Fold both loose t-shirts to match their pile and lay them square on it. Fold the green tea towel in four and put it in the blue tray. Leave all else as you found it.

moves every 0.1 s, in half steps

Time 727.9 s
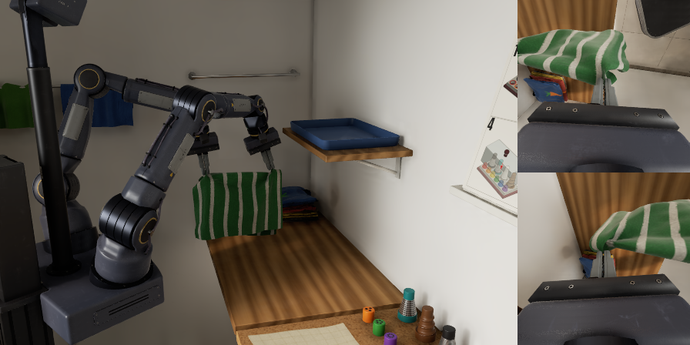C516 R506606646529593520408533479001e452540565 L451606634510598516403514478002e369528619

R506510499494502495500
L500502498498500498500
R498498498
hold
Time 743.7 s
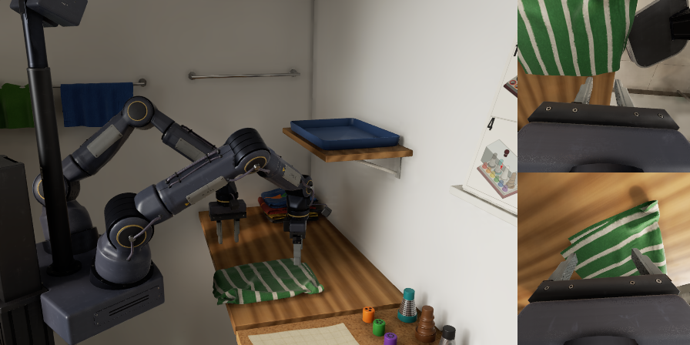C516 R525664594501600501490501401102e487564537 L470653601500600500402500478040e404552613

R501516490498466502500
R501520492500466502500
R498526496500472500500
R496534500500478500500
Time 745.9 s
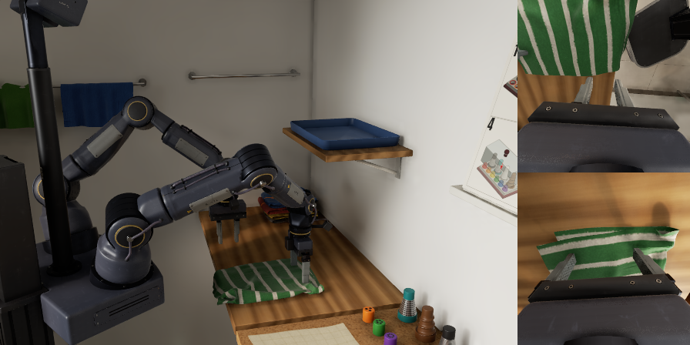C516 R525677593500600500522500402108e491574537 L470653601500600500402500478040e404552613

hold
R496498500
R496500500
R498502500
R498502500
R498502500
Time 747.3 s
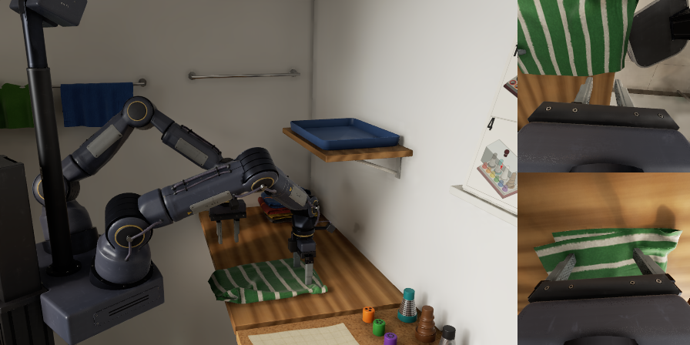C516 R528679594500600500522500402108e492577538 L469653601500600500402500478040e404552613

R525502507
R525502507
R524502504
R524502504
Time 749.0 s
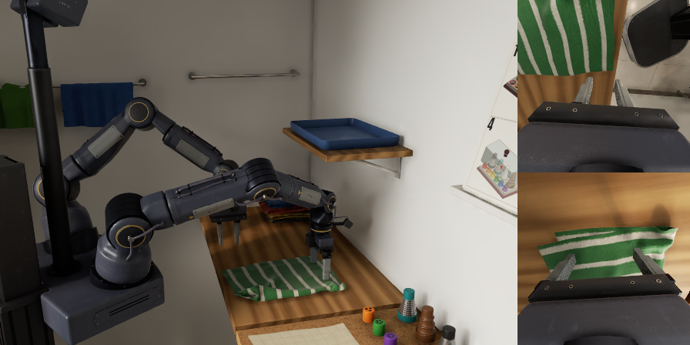C516 R541675597500600500520500402108e493584544 L470655602500600500402500478040e405553614

R493460505500514498492 L498520504
R491470507500524500500 L496518502
R493478509500532500492 L498514502
R492482515500534500500 L498512502500498500500
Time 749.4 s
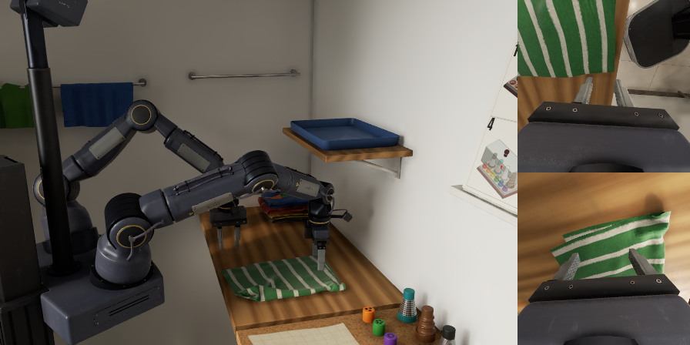C516 R541670599500600500500500400092e492580545 L470659602500600500402500478040e407555614

R490482519500534500492 L498510502
R490484519500534500500 L496510502
R490486521500534500494 L496508502
R490488523500534500500 L496508502
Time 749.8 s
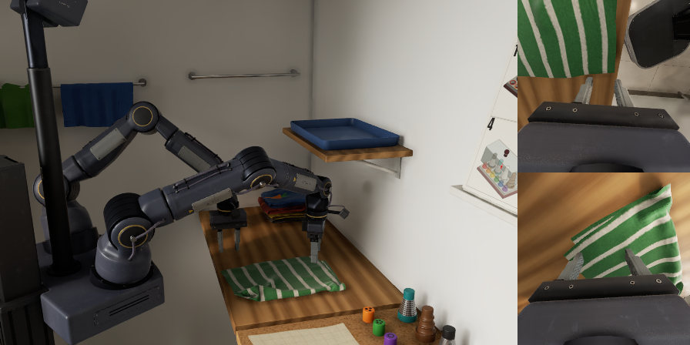C516 R539667603500600500475500403078e490578548 L470661603500600500403500477040e407556614

R490492523500534500494 L498506502
R489492525500534500500 L498506502
R489492525500534500493 L498506500500498500497
R490494523500532500500e498510520 L496508500500498500497
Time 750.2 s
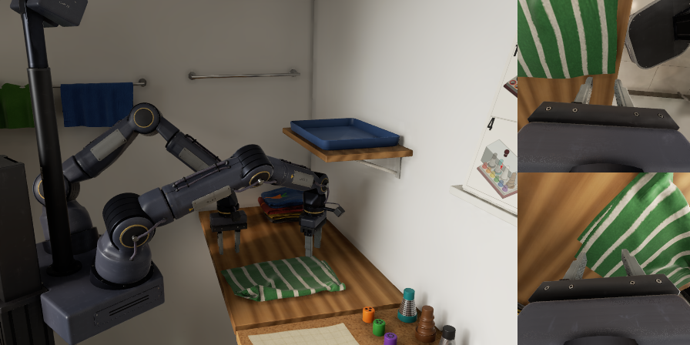C516 R537666608500600500451500413065e489578553 L470663603500600500403500476040e408557614

R490498523500534500495e498512518 L498508500
R489498525500534500500 L498508502
R489498525500534500494 L498508502500498498500
R489500525500534500500 L496508502
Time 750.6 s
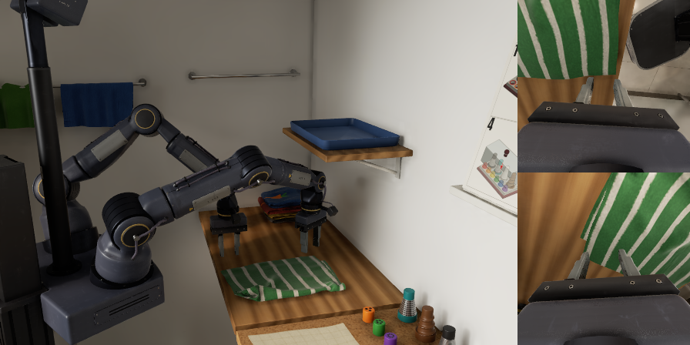C516 R536666614500600500430500428054e488580557 L470665603500600500403500475037e409558614

R489502525500534498495 L496506502500498500500
R487502525500534498500 L496506502
R487502527500534500494 L498506500500498500500
R490506523500534500500 L498508500
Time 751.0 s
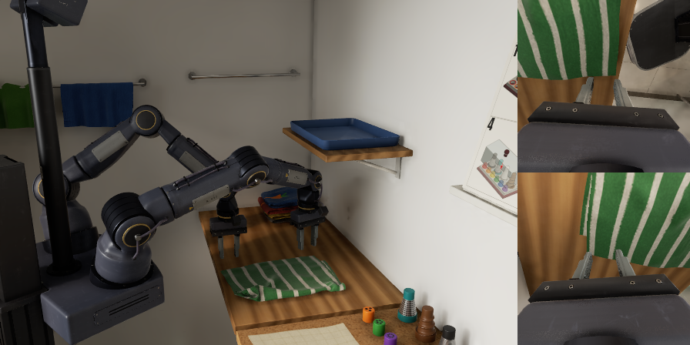C516 R534667620500600500414500449043e486581562 L470667603500600500403500474037e409559614

R490508523500532500495 L498510502
R490510519500532500500 L496512502500498500500
R492514515500532500500 L496516502
R495522512500526498500 L498524500500498500500
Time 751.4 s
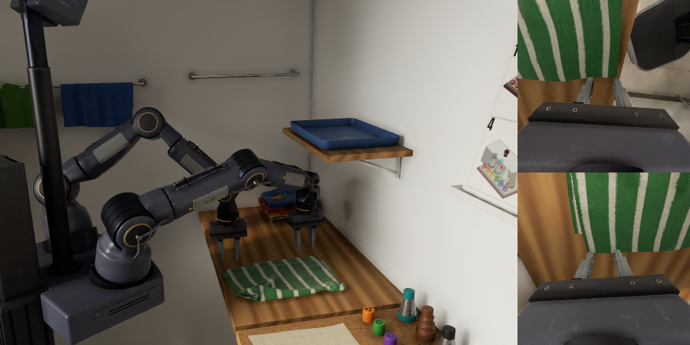C516 R532670624500600500404500471038e484584567 L470670603500600500404500473037e411560614

R495530506500518498500 L498530500500496498500
R496534502500510500500 L498532500
R496532500500506500497 L496528500500498500500
R498518500500502500497 L498516500
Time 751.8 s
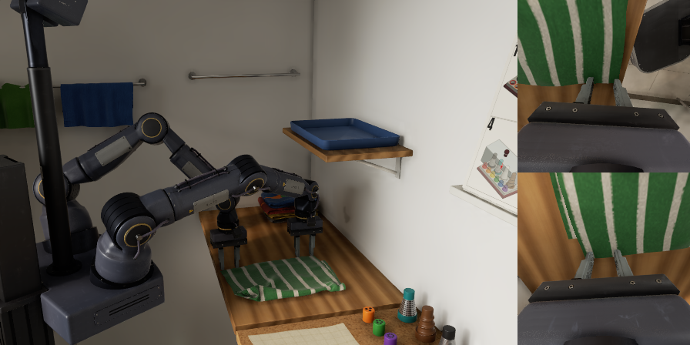C516 R532677624500600500402500478038e484589569 L470677604500600500404500471037e413564614

hold
R496498500500500500497
R496498500
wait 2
L498500500
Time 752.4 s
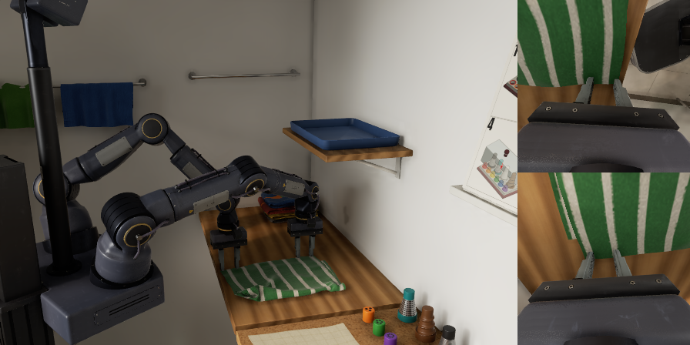C516 R532677624500600500402500478035e484589569 L470677603500600500404500471037e413565614

R498502500 L498502500
R498504500 L498504502
R496504500 L498504502
R496504500 L496504500
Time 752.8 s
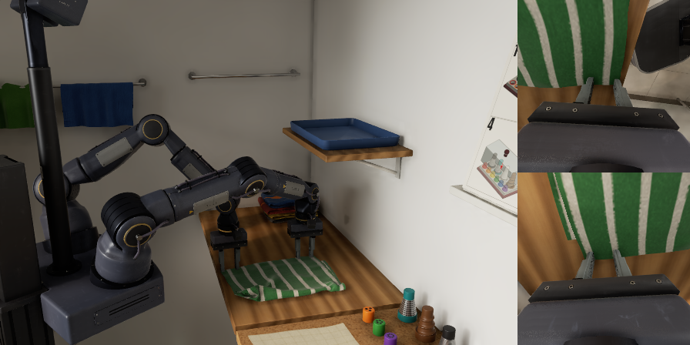C516 R532679624500600500402500478035e484590569 L470678604500600500404500471037e414565614

R496504498 L496504500
R498504498 L496506500500500500497
R498506498 L496506500500500500508
L496506500
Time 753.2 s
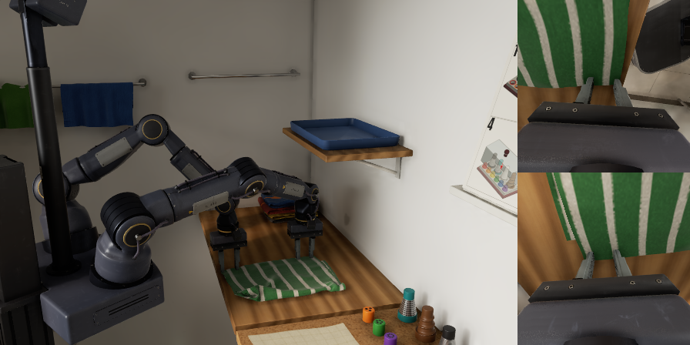C516 R532679624500600500402500478035e485591569 L470679604501600501404501471037e414565614

hold
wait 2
R498506500500500500494 L496504500500500502492
hold
R496504498
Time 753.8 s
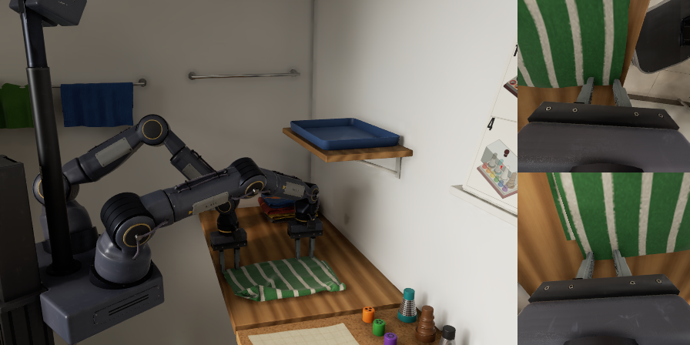C516 R532679624500600500402500478035e485591569 L470679604501600500404501471035e414566614

hold
hold
L494506499
R496504500500500500496 L496506500500500502496
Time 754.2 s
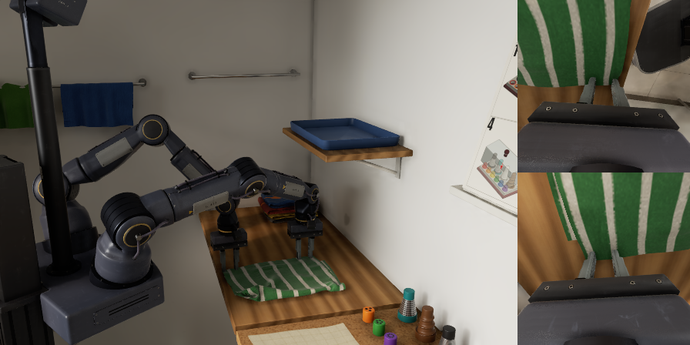C516 R532679624500600500402500478026e485591569 L470679604501600500404501471026e414566614

R494504497 L498504500
R492504497500500500494 L498506500500500502495
R490504497 L500506500
R490504499500500500496 L500506500500500500495
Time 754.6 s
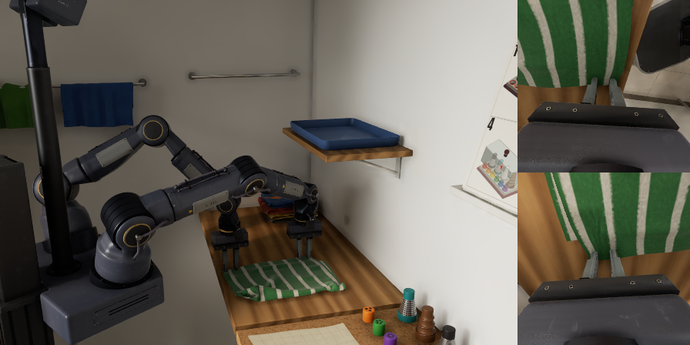C516 R531679624500600500402500478017e485589569 L471678604500600500404501471017e414566614

R490506499 L500504502
R490504499498500500494 L500504502500500502494
R490504497 L502506502
R490506497500500500497 L502506502500500500497
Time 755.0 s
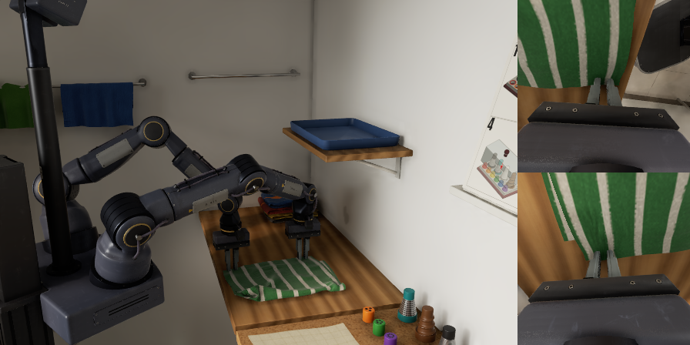C516 R530679624500600500402500478008e484588569 L472678604500600500404500471008e414567614

R490506497 L502506502
R490504497500500500497 L502504502500500500497
R490504497 L504506502
R492506499
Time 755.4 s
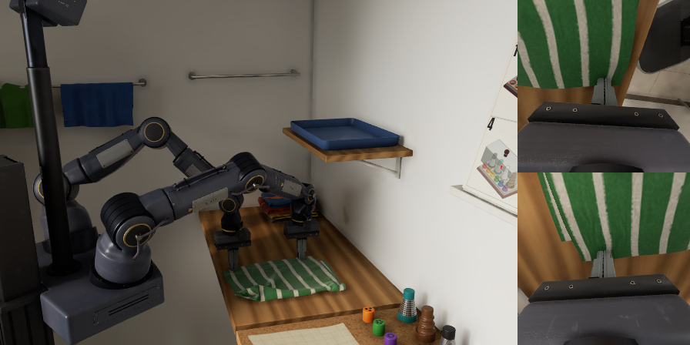C516 R529679623501600500402501478000e484587568 L473678604500600500404500471001e415568614

R490504499 L502504502
R490506497 L502504502
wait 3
L498506502
hold
hold
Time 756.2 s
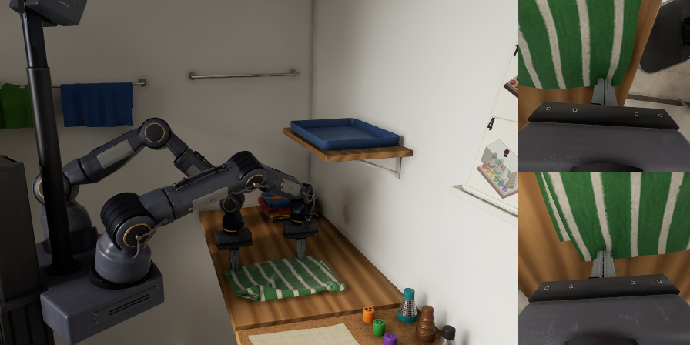C516 R529679623501600500402501478000e484586568 L474678605500600500404500471000e415568614

hold
R496498500 L498498500
R496492500500498502507 L500492502500500500507
R498484500 L500486502
R500480498500500500523 L502480502500498500522
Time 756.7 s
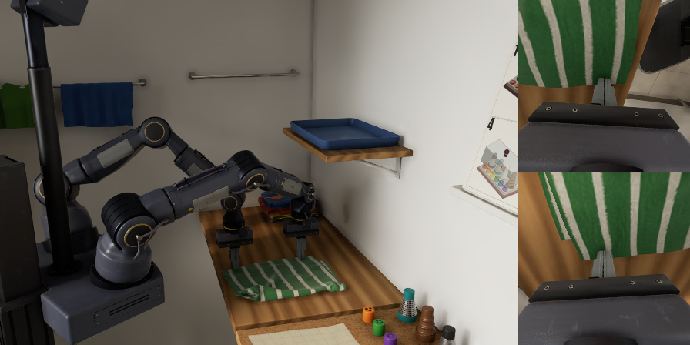C516 R529677623500600500403500478000e484585567 L474677605500600500404500471000e415568614

R496482500 L504484500500496500500
R494488499500500500535 L506490503500492500538
R494494499 L504496504500492500500
R494498499500500500525 L502500504500492500524
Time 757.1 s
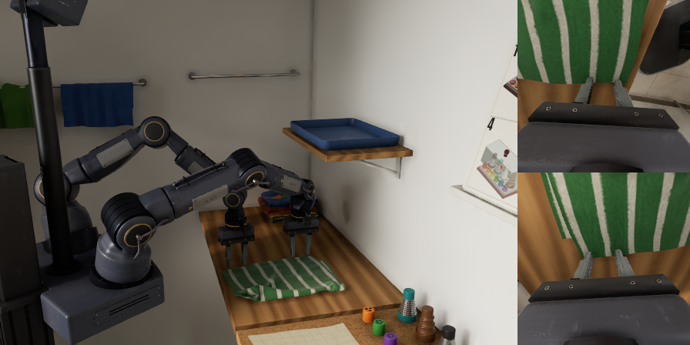C516 R528675623500600500403500478049e484584567 L475675606500600500406500466046e415567614

R492498499 L502500502500492498500
R492500499500500498514 L500500500500494498509
R494504497 L498504500500496500500
R496508498 L498508502500496500500
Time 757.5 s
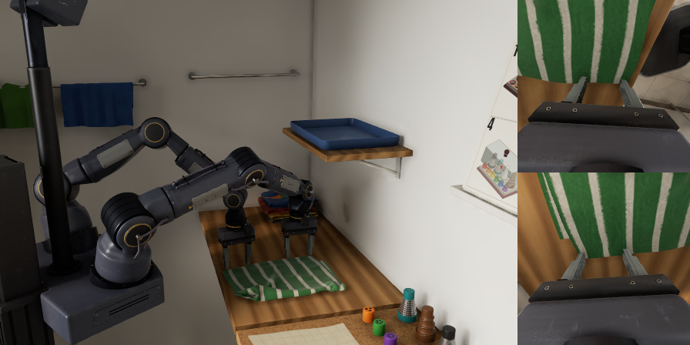C516 R527676623500600500403500478070e484583567 L476676606500600500407500462062e415568614

R498510500 L498510502
R498512500 L498512500
R498508500
hold
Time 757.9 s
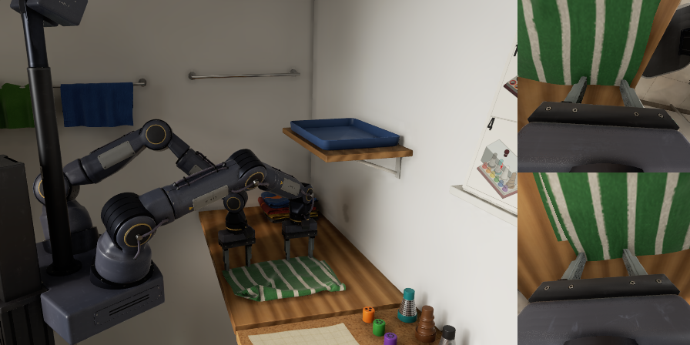C516 R528679623500600500403500478070e484584567 L476678606500600500408500461062e416569614

hold
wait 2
L498500500
R496502500 L498504500
R496504500 L496506500
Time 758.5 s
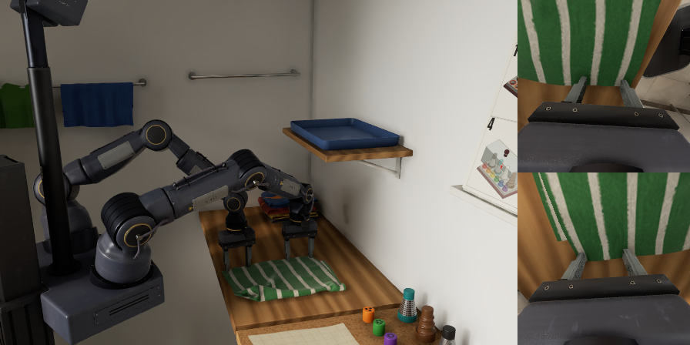C516 R528679623500600500403500478070e484585567 L476678606500600500408500461062e416570614

R498506500 L496506502
R498508500 L496508502
hold
L496506500
R498506500
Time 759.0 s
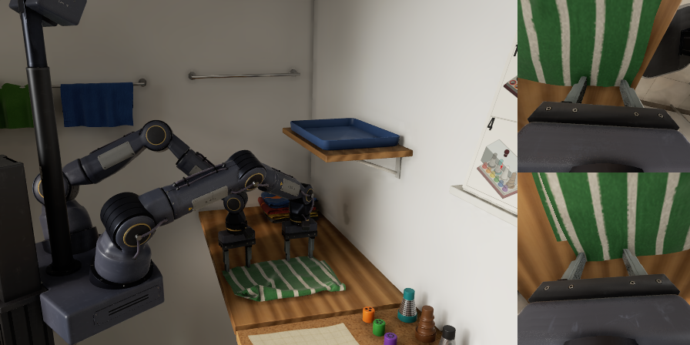C516 R528679623500600500403500478070e484585567 L476679606500600500408500461062e416570614

R498506500500500500493 L496506500502500500494
hold
hold
R496504498
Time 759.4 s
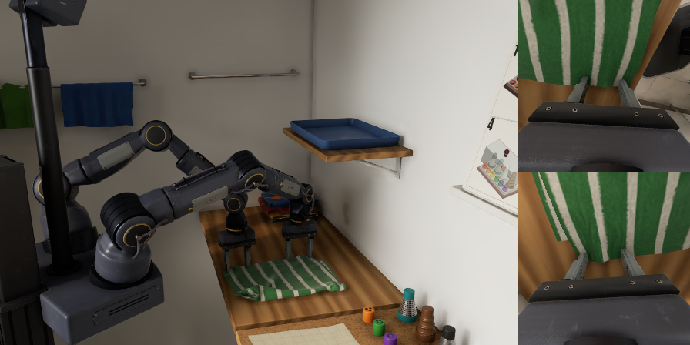C516 R528679623500600500403500478063e484586568 L476679606500600500408500461056e416570614

R496504498500500500496 L498506502500500500496
R496506498 L500504502
R494506497500502500494 L500504502500500498495
R492506497 L502504502
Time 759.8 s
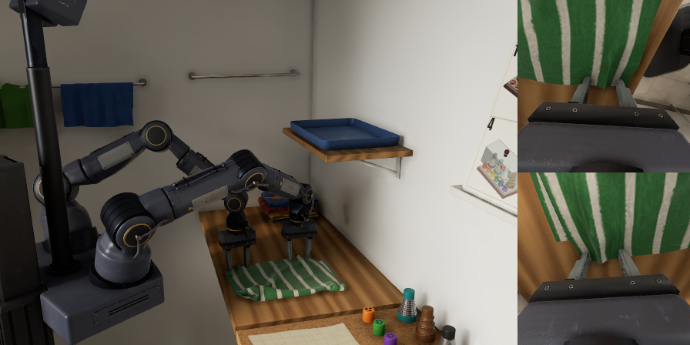C516 R527679623500600500402500478054e484585567 L476679606500600500408500462048e416570614

R492506499498500500496 L500506502500500500496
R490506499 L502506502
R492506497500500500494 L502504502502500500495
R490506497 L502504502
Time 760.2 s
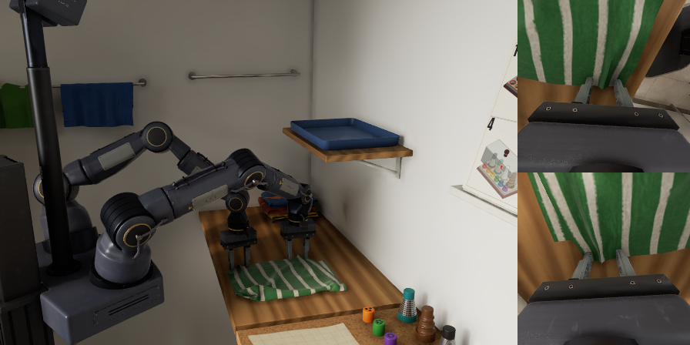C516 R526679623500600500402500478045e484584567 L477679606500600500408500462039e416571614

R492504497500500500496 L500506502500500500496
R490506497 L500506502
R492506499500500500494 L500506502500500500496
R490506499 L502506502
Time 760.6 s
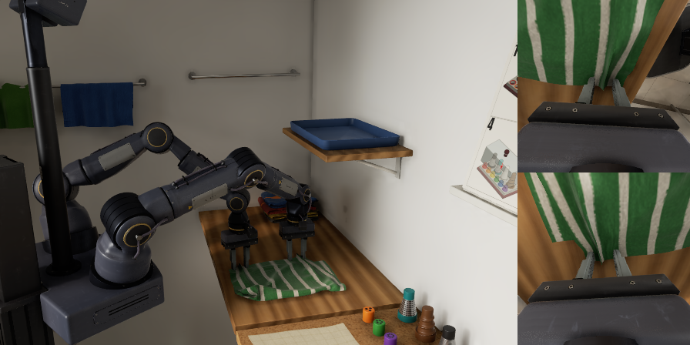C516 R525679623500600500402500478035e484583567 L478679607500600500408500461032e417572614

R492506499500500500496 L502506502500500500495
R490506499
R490506497500500500495 L500506502502500500496
R490506497 L502506502
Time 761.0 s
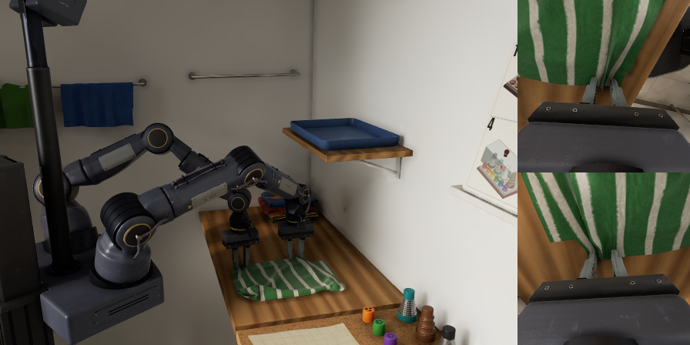C516 R524679622500600500402500478027e484582567 L479679607500600500408500461024e417572614

R492506497500500500495 L502506502500500500495
R490506497 L502506502500500498500
R492506499498500500495 L500504502500500498496
R490506499 L502504502
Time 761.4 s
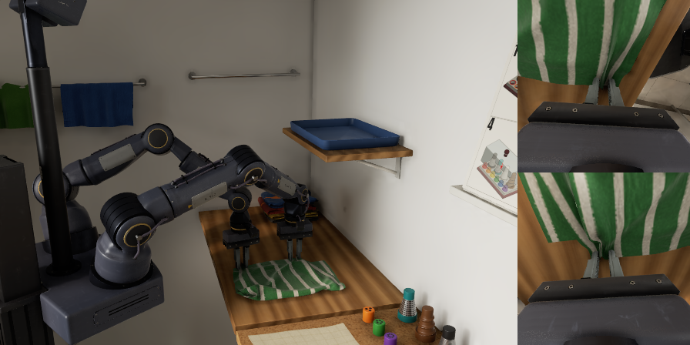C516 R523679622501600500402500478017e484581567 L480679607500600499408500461016e417573614

R490506499500500500495 L502506502502500500494
R490506499 L502506502
R492506497500500500497 L502504502500500500497
R490506497 L502504502
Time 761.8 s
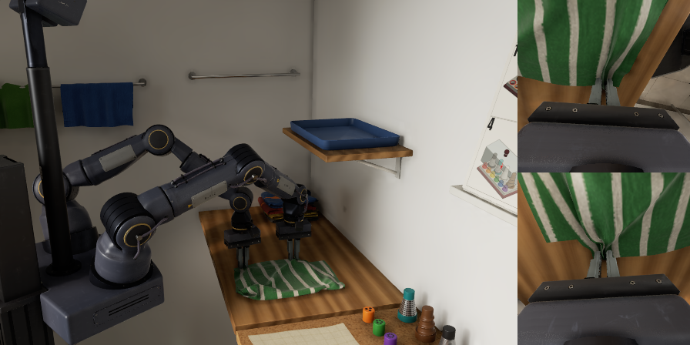C516 R523679622501600500402501478009e483581566 L481678608500600500408500461007e417573614

R490506497500500502497 L502506502500500500497
R488506497 L502506502
R490506497500500500497
R490506497 L502506502
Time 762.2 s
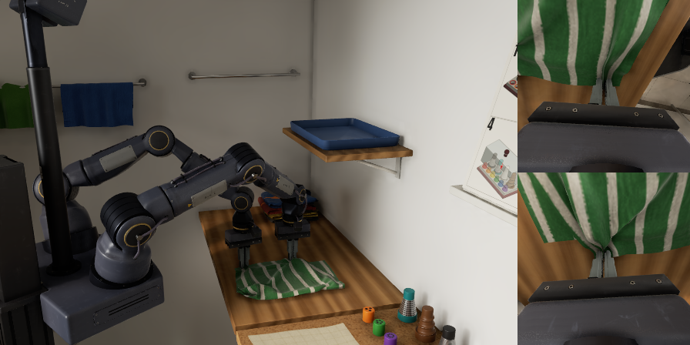C516 R522679622500600501402501478003e483580566 L481679608500600499408500461005e418574615

R490506497 L502506502502500498497
hold
hold
R494506499 L498506500500500500500
hold
hold
L498504500
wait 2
R494502497 L498500500
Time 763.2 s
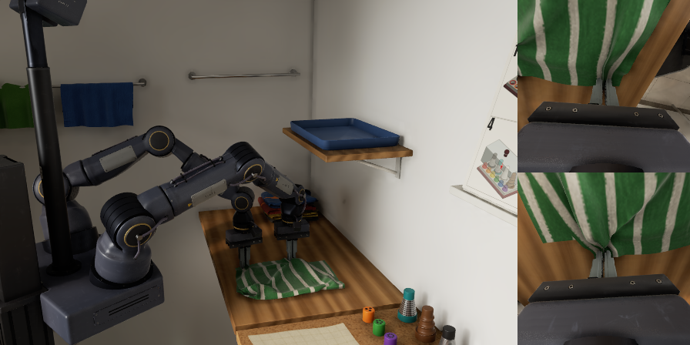C516 R521679622501600500402501478003e483579566 L482678608500600500408500461004e418574614

R496496496 L498496500
R499488494 L498488498500502498500
R499478492 L498480496
R499472490 L498476496500502496500
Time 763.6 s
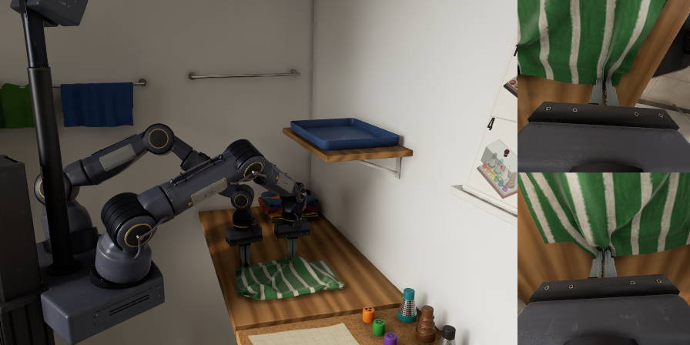C516 R521676620500600500402500478003e483577565 L482676608501600500407501462004e417573614

R501472490 L498474498502502496500
R501474492 L498476498
R501474492 L498478498500502498500
R501480494 L498482498
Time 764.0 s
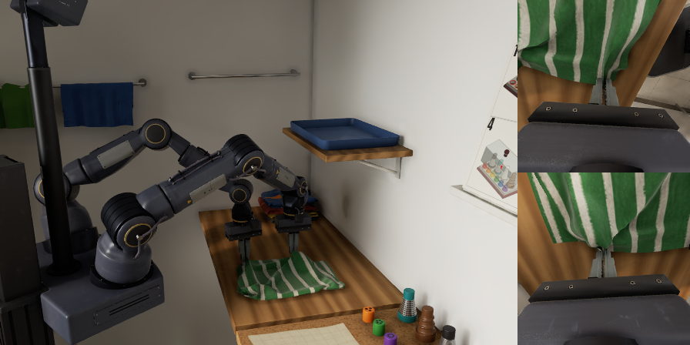C516 R522671618500600500402500478003e483573562 L482671607503600501407503464004e415569614

R498486496 L498488500500502498500
R498490498 L498494500
hold
hold
hold
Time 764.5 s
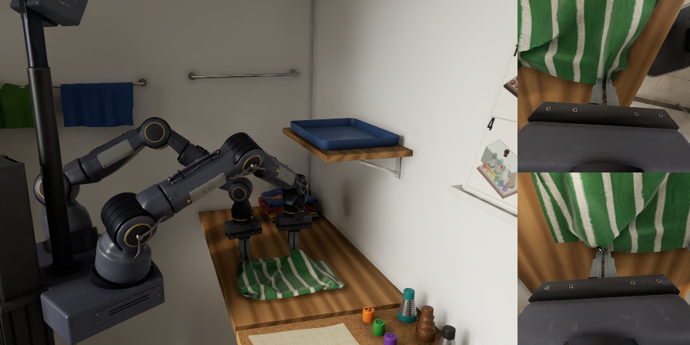C516 R522670618500600500402500478003e482572562 L482670607504600501407504465004e415568614

R498494496 L498492496
R499488490500500498500 L499486490500502496500
R502482482500500496500 L502480484501502494500
R502476478500500496500 L502478480503504494500
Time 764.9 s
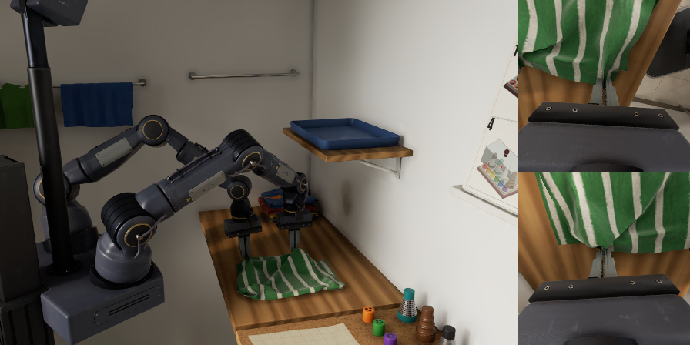C516 R523668616502600501402502478003e482569560 L483668605506600501406506465004e414566613

R503472474500500496500 L504476476503504494500
R503474474500500496500 L504474476501504492500
R502474476501500494500 L504472476501504492500
R502476478 L502476480503504492500
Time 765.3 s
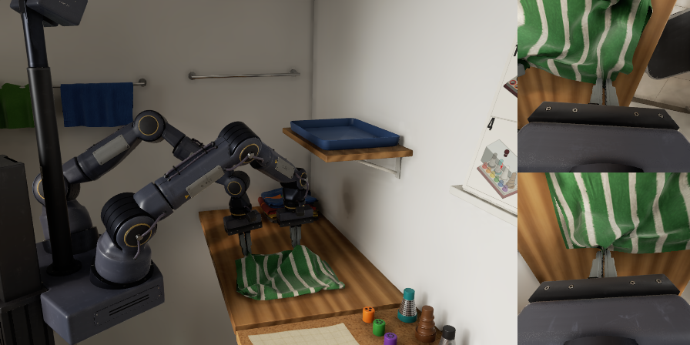C516 R524662610505600501403505478003e481563555 L484662600511599502406511469004e412562610

R502478482500500496500 L502480484
R501484486 L499486488500502496500
L499492492
L498496498
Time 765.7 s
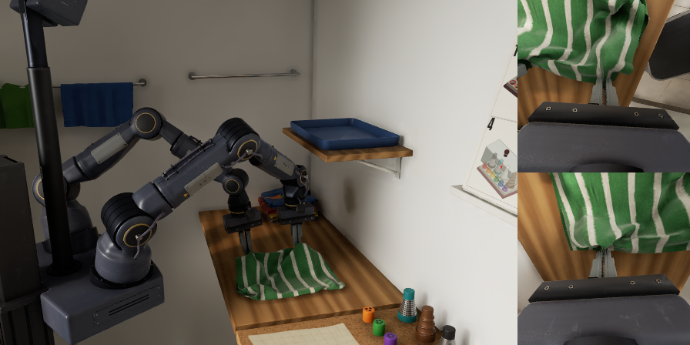C516 R525659608506600501403506478003e480560553 L485660597514599503406514470004e411559608

R496498500
hold
L496500502
R498502504 L495502506
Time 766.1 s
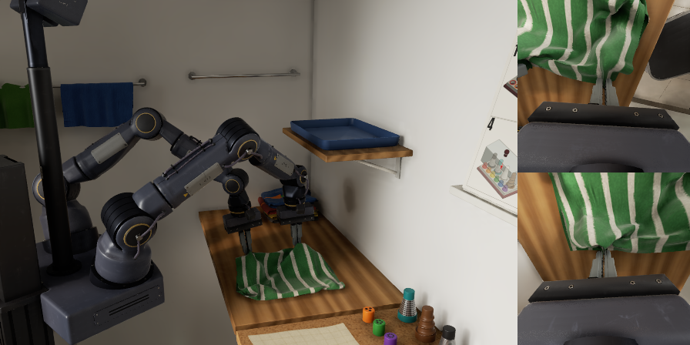C516 R524659608506600501403506478003e480560553 L485660598514599503406514470004e411559608

R497508508 L495506514500502502500
R495514512 L494514520500502504500
R492518515500500502500 L492520521499502506500
R492518515 L492522521499502506500
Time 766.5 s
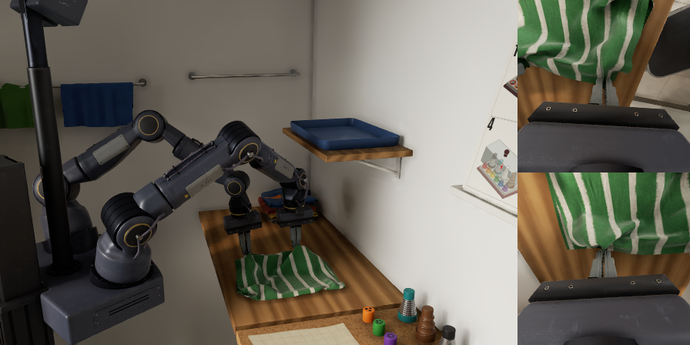C516 R524663611505600501403505478003e481563555 L484663602510599502405510471004e412562611

R495518514500500502500 L492524519499502506500
R495520510500500502500 L492526515499504506500
R495518508500500504500e511526507 L493528511499504508500
R493518505e512526505 L495528510497502506500
